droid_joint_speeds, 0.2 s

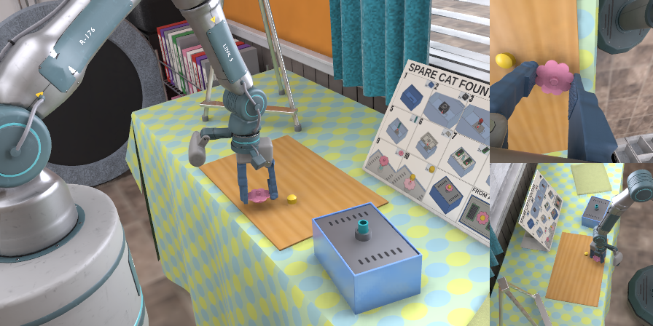R joints -13 52 109 9 24 -61, 500 124 40, -9 4 -99, -90 41 10, 53. Torso joints 247. Camera 43 -838 726, 38 79 -49, 86 -49 -13

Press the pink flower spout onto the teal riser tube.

[0.36, -0.22, 0.08, -0.14, 0.15, -0.11, 0.52, 0.000]
